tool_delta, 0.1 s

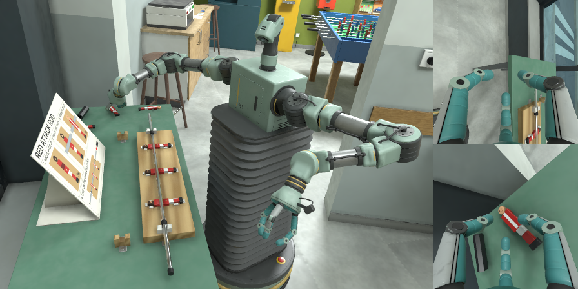R -510 825 1682, -41 71 58, 41 71 -57, 50, tips 0 -33 147, 28 17 147, -28 16 147. L 197 732 697, -44 70 -56, -43 -72 -54, 49, tips 0 32 147, 28 -16 147, -28 -16 147. Base. Camera 1695, 3 53 85, 100 -6 0

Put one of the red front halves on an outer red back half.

R501502502500500500501t500500500i500500500m499500500 L500500500500500500501t500500500i501500500m499500500 B500500500
